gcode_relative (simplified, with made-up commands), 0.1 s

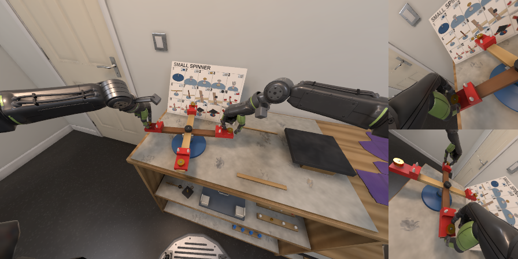R 509 -126 133, -1 -1 -100, 49 87 -1, 20, tips 15 22 125, 15 71 126, 6 43 74, -10 41 65, -21 39 59. L 528 229 134, -1 0 -100, -100 -5 1, 9, tips 15 -30 124, 15 -64 125, 7 -44 65, -10 -41 58, -21 -40 53. Base. Head 3 44. Camera 105 5 509, 72 4 -69, 5 -100 0

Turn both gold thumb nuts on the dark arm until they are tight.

T1 G91 G1 X0.2 Y0.2 Z-0.3 A-0.1 B0.1 C8.5 S19.9
T2 G91 G1 X0.1 Y0.2 Z-0.3 A0.1 B-0.2 C-8.7 S0.0
T2 M100 (index) 0.1 1.2 -0.4
T2 M100 (ring) 0.1 -0.8 -0.9
